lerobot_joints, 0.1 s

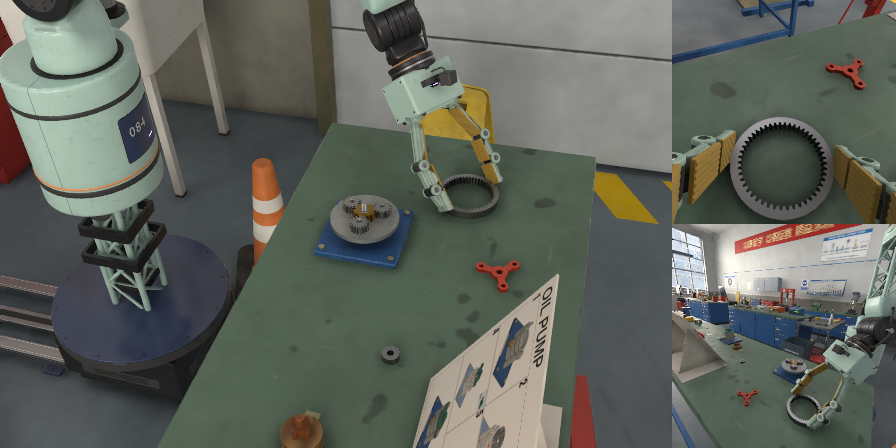R joints -3 49 116 -125 31 -19, 895 -94 28, 53 -39 -75, -59 -81 0, 115. Torso joints 155. Camera 1037 -1242 952, -25 71 -66, 95 29 -5
{"j1.pos": -3.1, "j2.pos": 49.1, "j3.pos": 115.8, "j4.pos": -125.2, "j5.pos": 30.8, "j6.pos": -19.0, "grip.pos": 65, "t1.pos": 155.0}

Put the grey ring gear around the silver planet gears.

{"j1.pos": -3.0, "j2.pos": 47.8, "j3.pos": 116.3, "j4.pos": -124.4, "j5.pos": 30.4, "j6.pos": -20.1, "grip.pos": 58, "t1.pos": 155.0}
